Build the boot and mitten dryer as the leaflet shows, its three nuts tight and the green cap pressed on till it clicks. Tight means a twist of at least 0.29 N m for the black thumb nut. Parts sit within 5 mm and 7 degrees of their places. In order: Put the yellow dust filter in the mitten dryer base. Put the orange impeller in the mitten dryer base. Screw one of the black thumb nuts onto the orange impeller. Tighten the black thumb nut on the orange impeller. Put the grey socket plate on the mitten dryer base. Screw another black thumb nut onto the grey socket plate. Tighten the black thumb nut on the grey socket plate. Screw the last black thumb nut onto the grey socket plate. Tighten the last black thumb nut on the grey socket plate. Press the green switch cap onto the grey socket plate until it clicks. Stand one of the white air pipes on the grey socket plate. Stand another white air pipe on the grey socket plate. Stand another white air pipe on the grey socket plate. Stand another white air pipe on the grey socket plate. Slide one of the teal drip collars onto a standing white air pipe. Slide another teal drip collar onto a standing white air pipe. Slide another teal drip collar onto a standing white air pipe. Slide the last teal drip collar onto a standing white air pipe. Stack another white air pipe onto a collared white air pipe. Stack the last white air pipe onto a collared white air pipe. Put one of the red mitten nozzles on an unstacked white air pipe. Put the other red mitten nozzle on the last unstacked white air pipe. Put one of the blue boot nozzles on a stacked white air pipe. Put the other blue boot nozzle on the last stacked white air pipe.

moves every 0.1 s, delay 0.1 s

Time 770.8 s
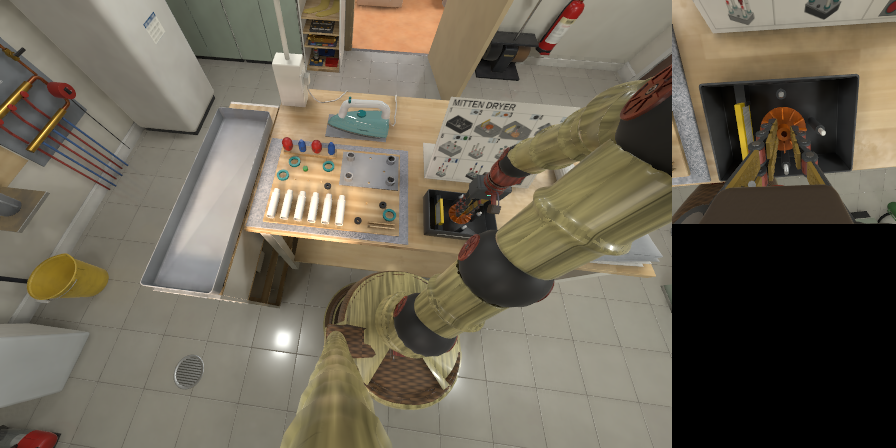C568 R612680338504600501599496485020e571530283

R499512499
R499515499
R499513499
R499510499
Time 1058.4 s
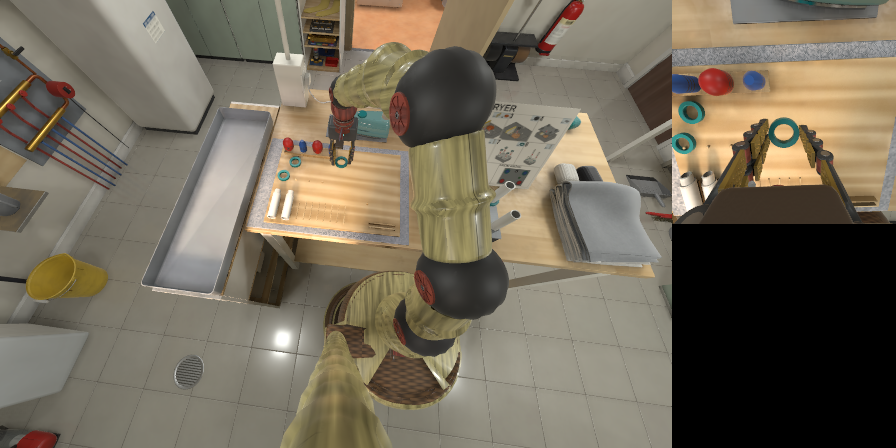C568 R506673389500600501599500488048e528546305

R549474474
R549474474
R550475473
R550475473
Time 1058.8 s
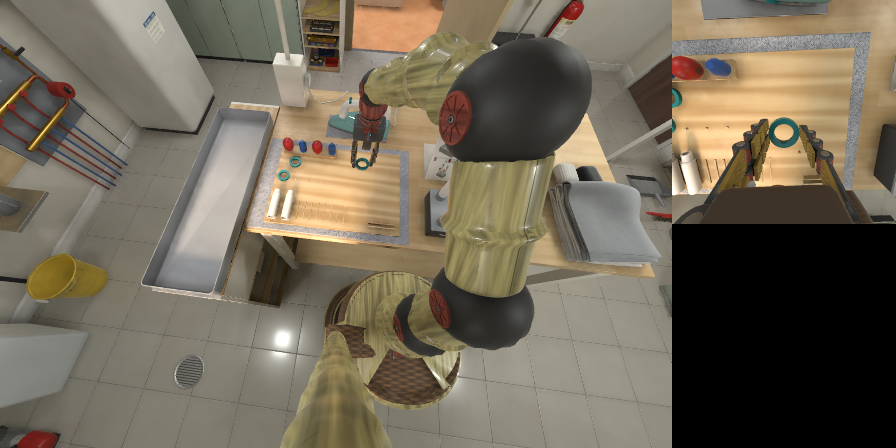C568 R527662378500600501599501488048e539536289

R550475473
R550475474
R551475474
R551476474
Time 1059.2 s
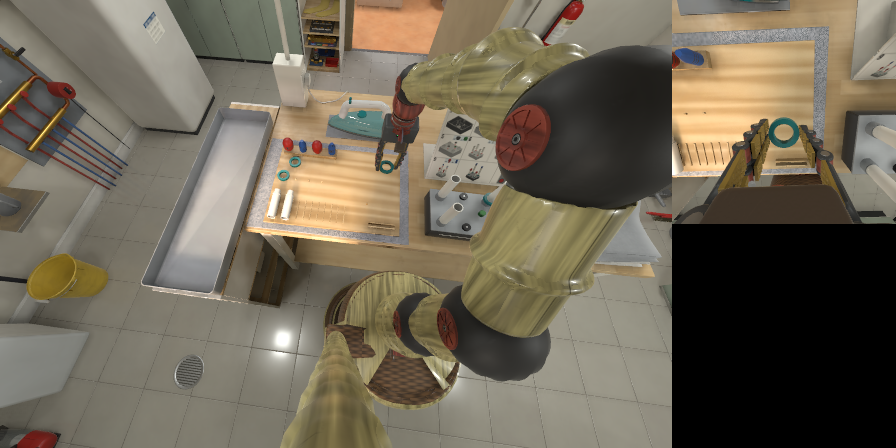C568 R546652368499600501599501488048e546531276

R551476473
R551477473
R551478473
R552480473
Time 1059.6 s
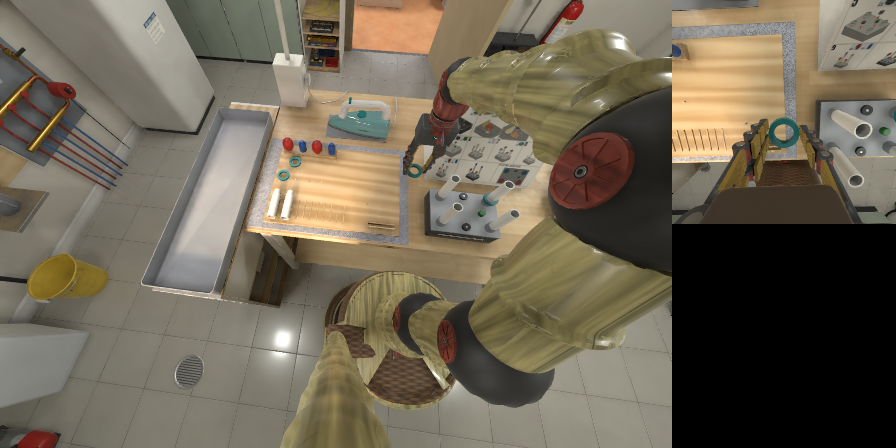C568 R566644357499600501599501488048e549527265

R553482472
R553483472
R553485472
R554488472
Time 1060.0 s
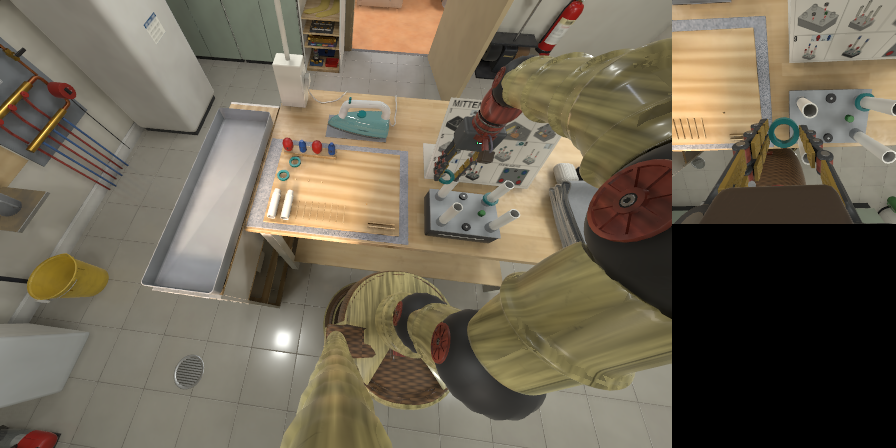C568 R584638348499600501599501488048e549526259

R554491472
R554493472
R554496471
R555499471
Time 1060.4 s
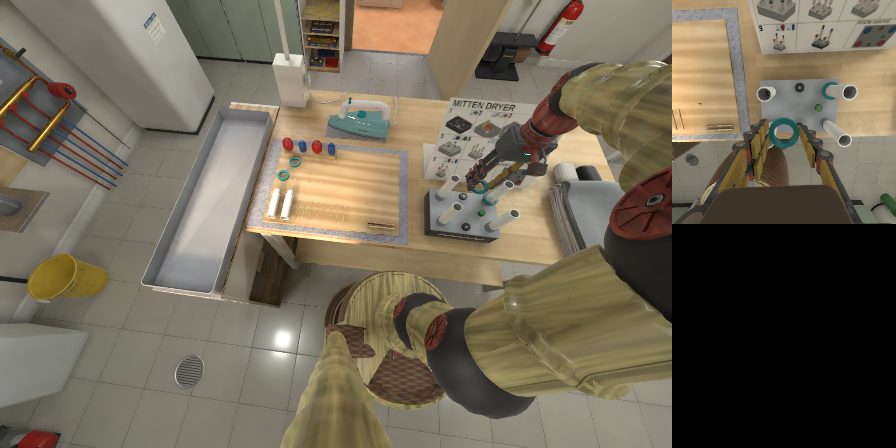C568 R605635337499600500599501488048e551526256

R554502471
R552506473
R545511476
R535515481
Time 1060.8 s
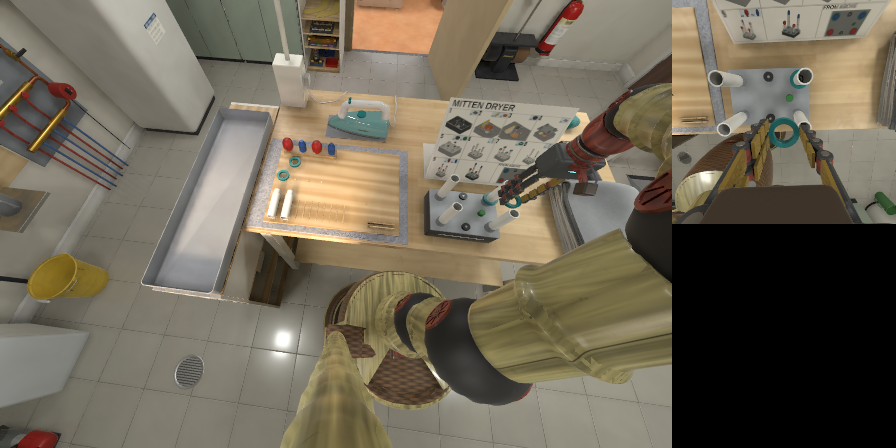C568 R625637326499600500599501488048e556526258

R521517488
R509517494
R501511498
R499504499
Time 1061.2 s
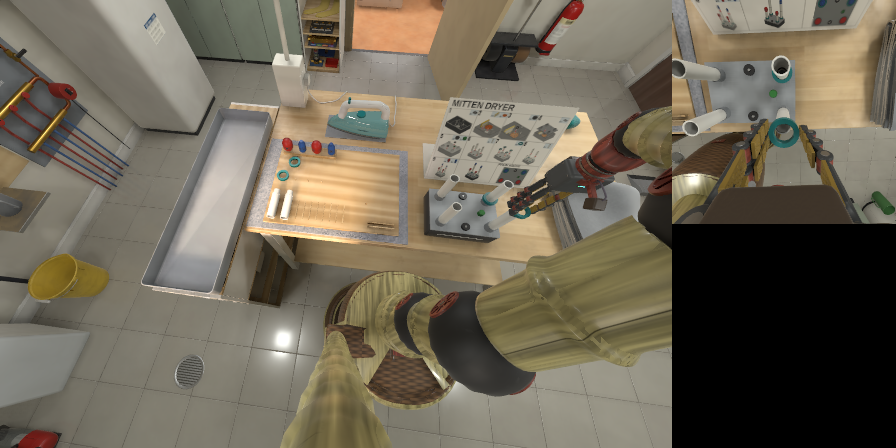C568 R633644322500600499599500488048e561528261

hold
hold
hold
hold
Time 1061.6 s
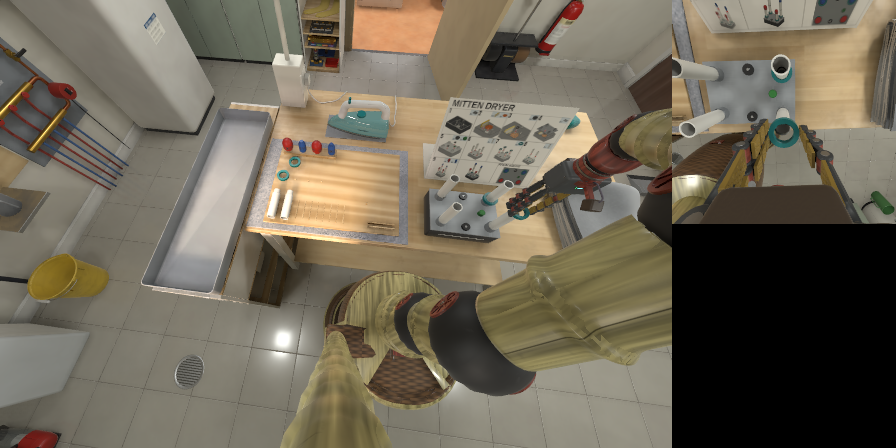C568 R633644322500600500599500488048e562528261

R498498499
R497498499
hold
hold
hold
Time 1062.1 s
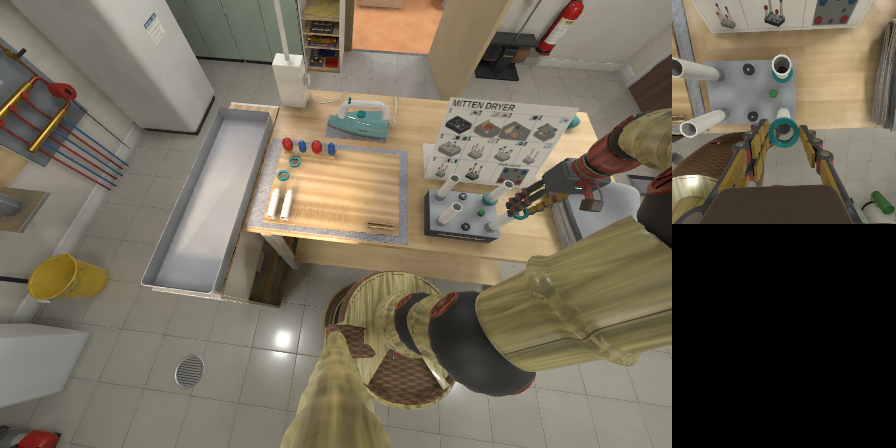C568 R633644322500600500599500488048e561528261

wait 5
R499503500
R499507500
R499509500
R499507499
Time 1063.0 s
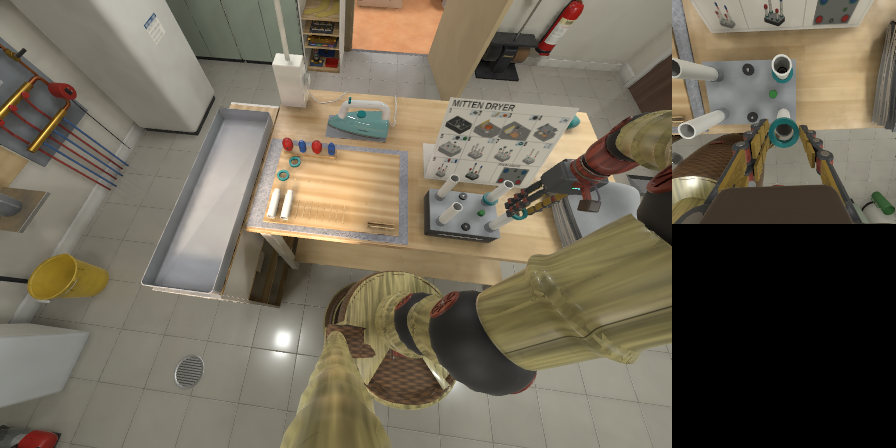C568 R633646322500600499599500488048e563529262

R499504499
hold
hold
hold
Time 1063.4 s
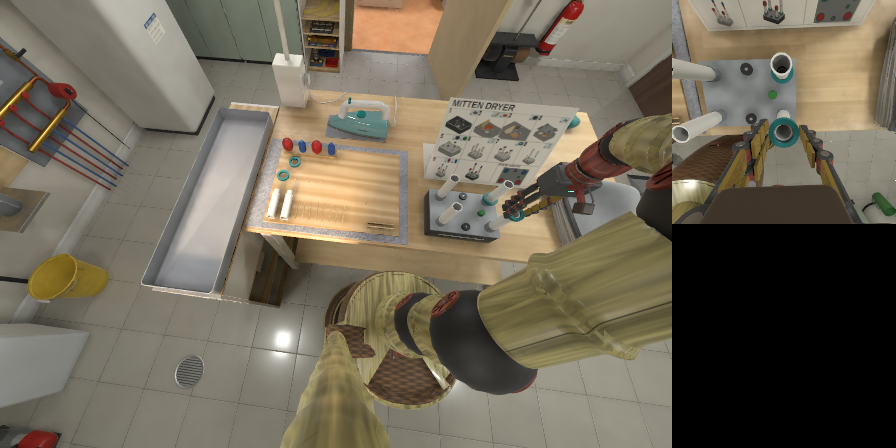C568 R633648322500600500599500488048e563529262

R498507499
R498517499
R499526499
R500528499
R499529499
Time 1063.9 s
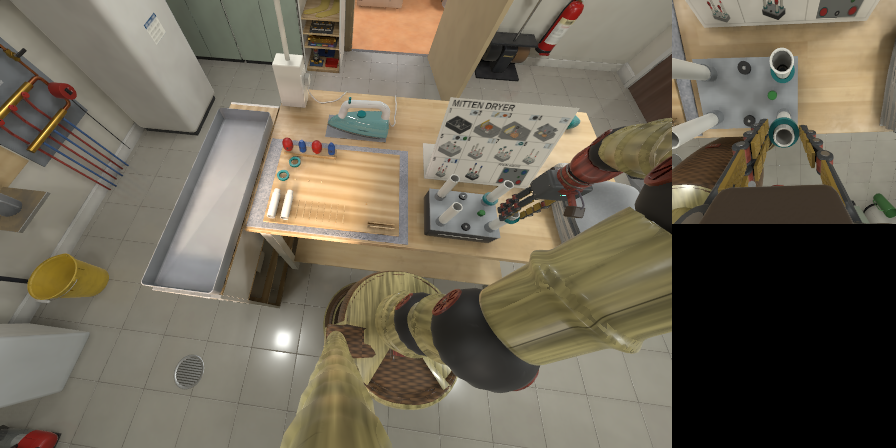C568 R633655322500600499599500488048e565530264

R498529498
R498526499
R498523499
R499516499
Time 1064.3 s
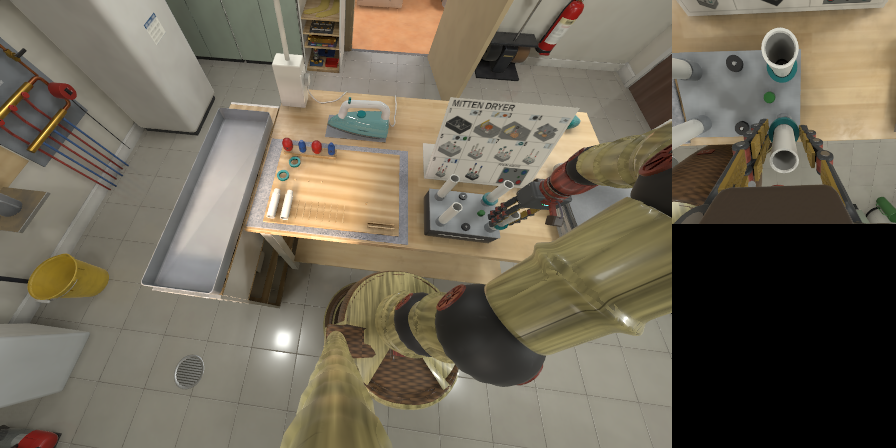C568 R633668322500600499599500488048e571534269

R499511499
hold
hold
R499499499
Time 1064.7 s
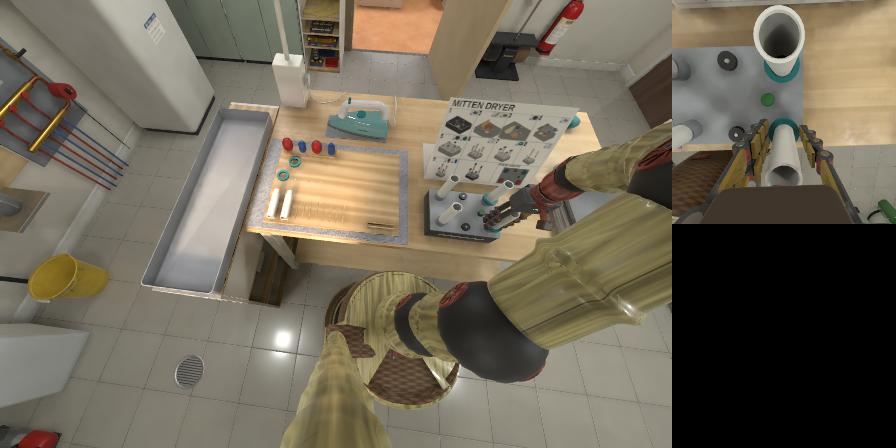C568 R633672322500600500599500488048e572535270

hold
hold
R499499499500500500515
hold
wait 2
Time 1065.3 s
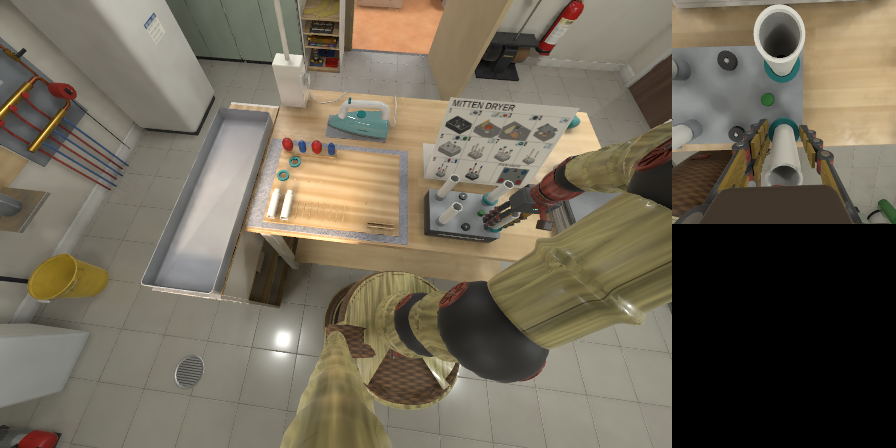C568 R633673322500600499599500488053e572535271

hold
hold
hold
hold
R499487499
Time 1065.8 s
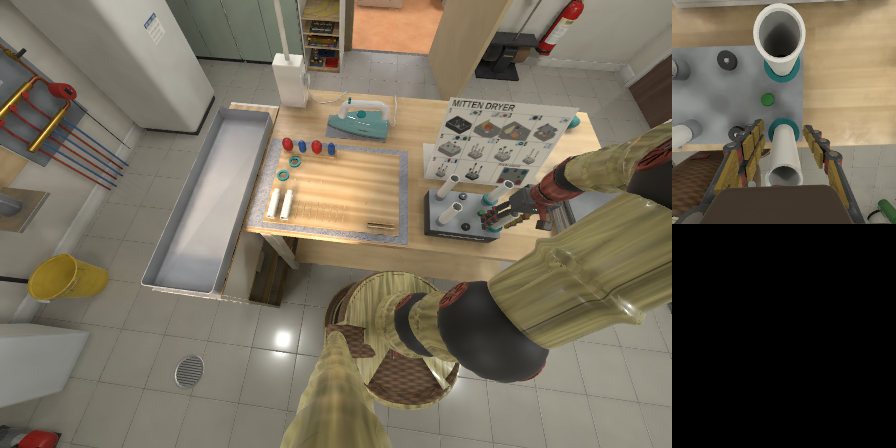C568 R633673322500600500599500488063e572535270

R499474499
R499458499
R499450498
R500448499
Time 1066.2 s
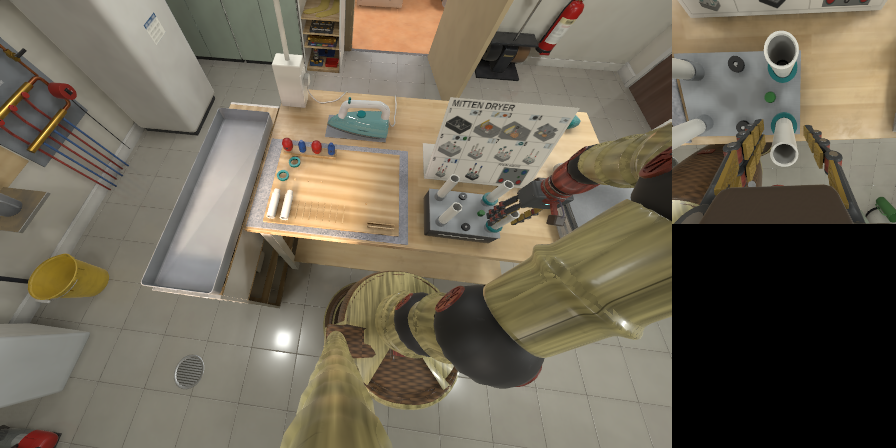C568 R632659322501600500599499488063e566531265

R498455500
R492466502
R484473506
R470480512
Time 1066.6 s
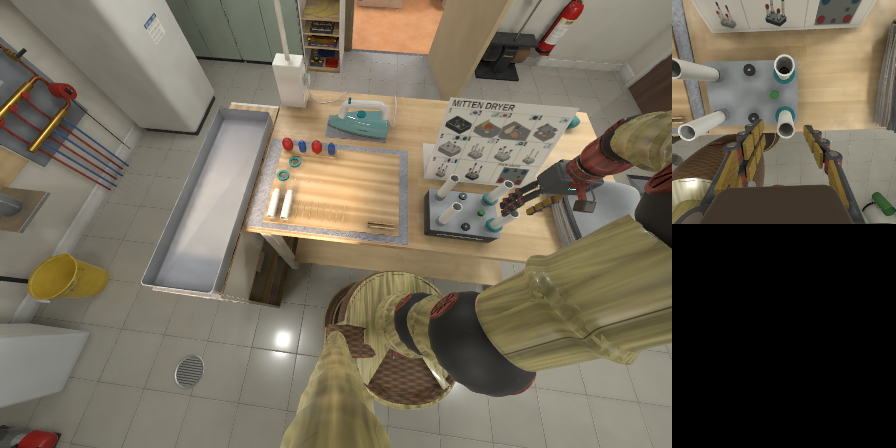C568 R630644324500600500599499488063e560528261

R457484518
R448490521
R445493522
R445496523
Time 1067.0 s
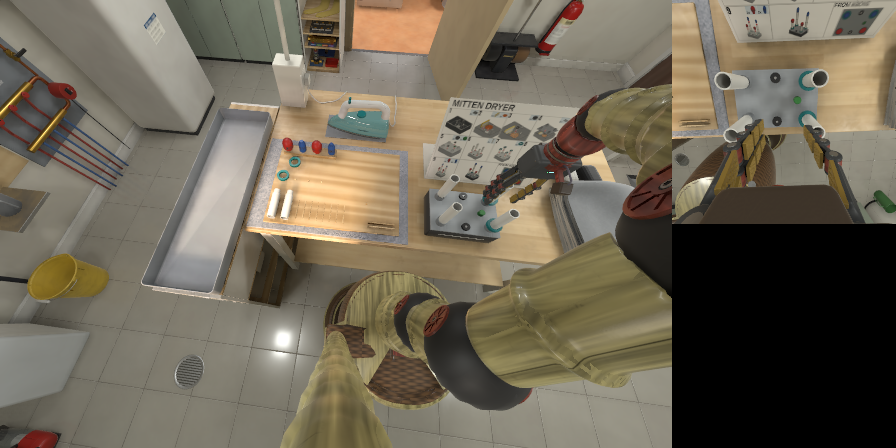C568 R614640331501600499599499488063e554527258

R446498523
R446499523
R446500522
R446501522
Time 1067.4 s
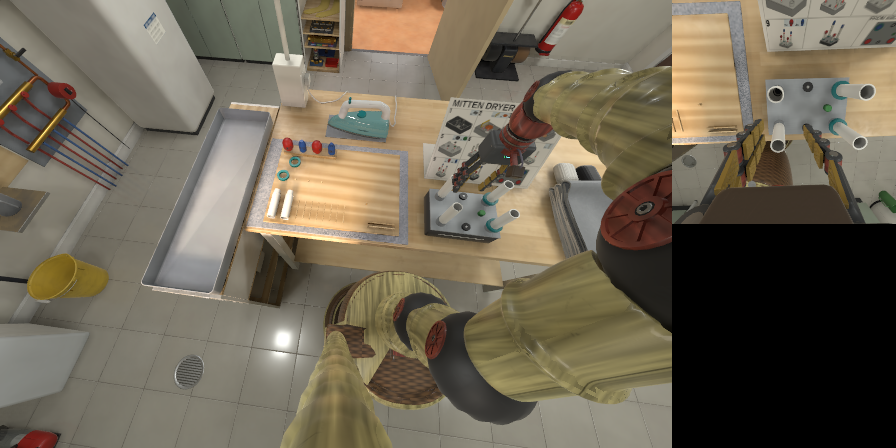C568 R590639342502600499599498488063e549526256

R446503523
R446504523
R446504523501500502500
R447504523
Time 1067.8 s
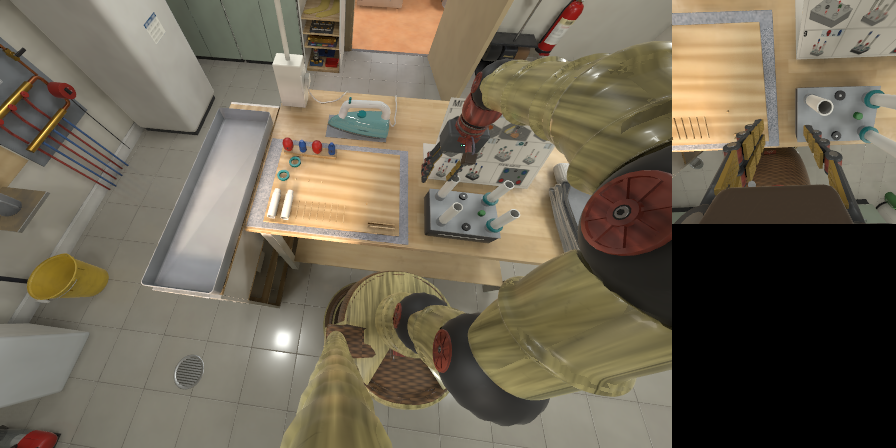C568 R569641351501600499599498488063e548526259

R447505523
R447506523
R447507523
R447507523
